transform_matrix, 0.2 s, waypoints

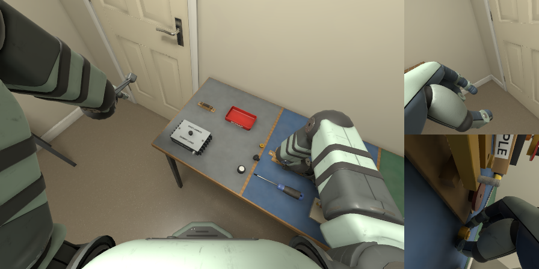R 321 -494 10, -63 -35 -69, 48 -88 1, 7, tips 12 27 104, 13 57 105, 5 36 58, -8 34 52. L 540 262 329, 53 -19 -83, -56 -81 -18, 18, tips 13 -18 105, 13 -61 106, 6 -37 62, -9 -34 55. Base. Head 0 58. Camera 124 0 747, 53 0 -85, 0 -100 0
right matrix: 0.609 0.478 -0.634 0.321 0.323 -0.879 -0.352 -0.494 -0.725 0.009 -0.689 0.010; gripper: 0.007; thumb: 0.012 0.027 0.104; index: 0.013 0.057 0.105; middle: 0.005 0.036 0.058; ring: -0.008 0.034 0.052
left matrix: 0.636 -0.563 0.527 0.540 -0.560 -0.807 -0.187 0.262 0.531 -0.176 -0.829 0.329; gripper: 0.018; thumb: 0.013 -0.018 0.105; index: 0.013 -0.061 0.106; middle: 0.006 -0.037 0.062; ring: -0.009 -0.034 0.055
base: 0.000 0.000 0.000
head: 0.001 1.013

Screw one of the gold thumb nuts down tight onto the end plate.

right matrix: 0.609 0.478 -0.634 0.321 0.323 -0.878 -0.352 -0.495 -0.725 0.009 -0.689 0.009; gripper: 0.000; thumb: 0.013 0.030 0.103; index: 0.013 0.054 0.105; middle: 0.005 0.036 0.056; ring: -0.008 0.034 0.050
left index: 0.012 -0.061 0.105
head: -0.002 1.011
